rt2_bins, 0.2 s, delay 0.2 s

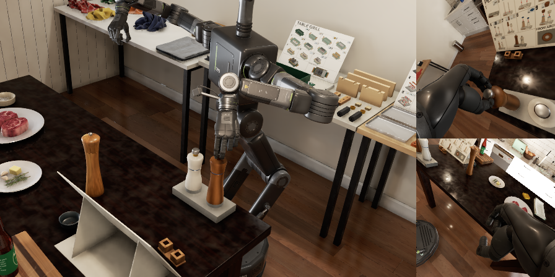R 371 -399 302, -16 19 -97, 76 64 0, 15, tips 17 26 107, 18 68 107, 6 44 74, -10 40 66, -21 39 60. L 319 473 241, 1 0 -100, -45 -89 0, 20, tips 15 -28 125, 24 -63 126, 7 -63 126, -10 -40 66, -21 -39 60. Base. Camera 941 1566 1056, -40 -76 -52, -90 43 7

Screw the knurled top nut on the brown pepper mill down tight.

0 128 128 128 128 128 128 214 128 128 128 128 128 128 128 128 128 128 128 128 128 128 128 128 128 128 128 128 128 249 128 125 127 128 130 128 127 130 127 128 128 126 129 128 127 128 128 128
